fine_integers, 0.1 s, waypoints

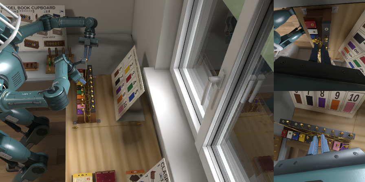R 445 20 189, 47 22 -85, 41 -91 0, 10. L 477 241 172, -16 -54 -82, 96 -30 0, 10. Base. Camera 438 -1248 1349, 17 70 -69, 98 -16 8
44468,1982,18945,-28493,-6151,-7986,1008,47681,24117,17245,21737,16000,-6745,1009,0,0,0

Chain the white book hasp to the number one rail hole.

44870,9833,15918,-28131,-6068,-8727,9,48965,25375,13733,21383,15739,-7150,8,-2,-15,-2
